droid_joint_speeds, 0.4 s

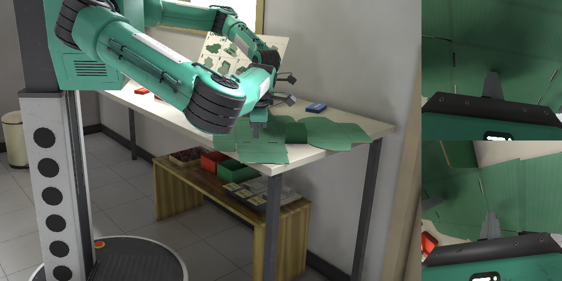R joints 66 36 -85 110 -105 65 -107, 506 -38 44, 1 40 -92, -1 -92 -40, 0. L joints 80 35 -101 103 78 -76 70, 547 132 28, 0 0 -100, -1 -100 0, 0. Torso joints 633. Base. Camera 384 -1278 483, -1 94 -35, 100 1 0

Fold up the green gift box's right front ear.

[-0.19, 0.47, -0.05, 0.53, -0.20, -0.14, 0.09, 1.00, -0.09, 0.13, -0.04, 0.46, -0.20, -0.04, 0.36, 1.00, 0.000, 0.000, 0.000, 0.000]
